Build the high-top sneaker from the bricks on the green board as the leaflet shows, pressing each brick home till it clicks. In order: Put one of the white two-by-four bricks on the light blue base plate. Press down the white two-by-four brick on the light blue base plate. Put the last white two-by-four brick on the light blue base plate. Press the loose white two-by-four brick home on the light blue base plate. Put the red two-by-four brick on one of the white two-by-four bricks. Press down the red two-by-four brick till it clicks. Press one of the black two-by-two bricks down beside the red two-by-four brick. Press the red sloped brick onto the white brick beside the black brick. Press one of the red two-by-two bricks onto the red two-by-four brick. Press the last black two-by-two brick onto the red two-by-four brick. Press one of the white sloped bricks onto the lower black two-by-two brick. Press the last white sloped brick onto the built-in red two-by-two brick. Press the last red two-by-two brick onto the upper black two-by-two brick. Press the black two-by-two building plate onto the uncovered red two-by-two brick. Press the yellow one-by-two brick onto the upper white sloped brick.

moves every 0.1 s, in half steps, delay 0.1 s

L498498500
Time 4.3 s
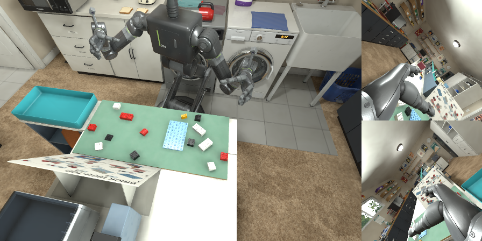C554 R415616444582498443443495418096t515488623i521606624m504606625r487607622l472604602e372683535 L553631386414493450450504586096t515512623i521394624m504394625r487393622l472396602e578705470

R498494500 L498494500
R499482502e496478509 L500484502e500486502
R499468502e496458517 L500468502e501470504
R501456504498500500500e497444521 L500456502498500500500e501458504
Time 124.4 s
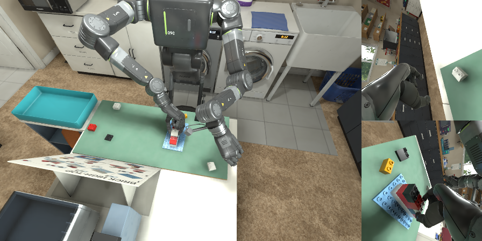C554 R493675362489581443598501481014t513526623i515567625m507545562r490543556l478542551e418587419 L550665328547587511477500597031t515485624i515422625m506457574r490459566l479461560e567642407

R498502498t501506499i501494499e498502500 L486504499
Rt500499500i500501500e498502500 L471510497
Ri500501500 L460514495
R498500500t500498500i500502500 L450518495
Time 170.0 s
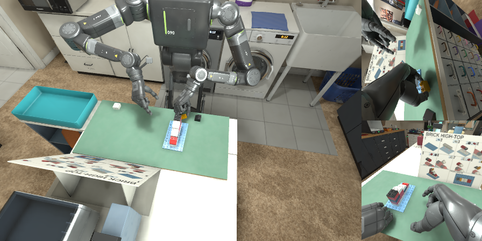C554 R467661391552585491476504403055t515499624i515594625m506544574r490540566l479539560e377610454 L503684394516586451595500531014t515473624i515432625m506457566r491460558l479459553e591663441

L500464500
L500448498500508500500m500499499r499499499l500499499
L499438494500516500500
L498430490500524500500
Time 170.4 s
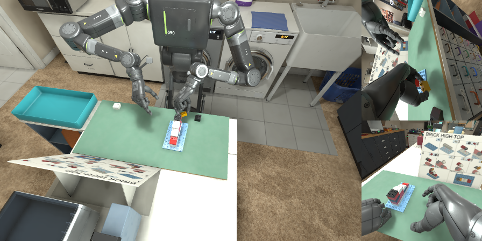C554 R467661391552585491476504403055t515499624i515594625m506544574r490540566l479539560e377610454 L503676393514586450596500528014t516473624i515432625m506456564r490458557l478458552e590660436

L497424482500530500500i502515496m500499499r500499499
L493426471500534500500
L486432458500534500500
L482446448502532500500
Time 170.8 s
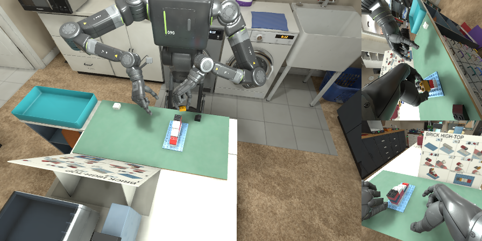C554 R467661391552585491476504403055t515499624i515594625m506544574r490540566l479539560e377610454 L501661388504586448600500506015t516473624i515432625m506455563r490458556l478458551e591650424

L479466441500532502500
L477488443500528502500
L480508449500522500500
L485516462500514500500
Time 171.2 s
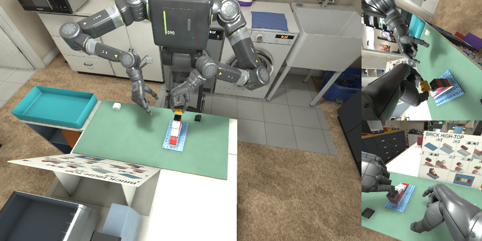C554 R467661391552585491476504403055t515499624i515594625m506544574r490540566l479539560e377610454 L496656376493586449599500485015t516473624i515432625m506455563r490457556l478458551e589644417

L492518477
L496514491
L500510498
hold
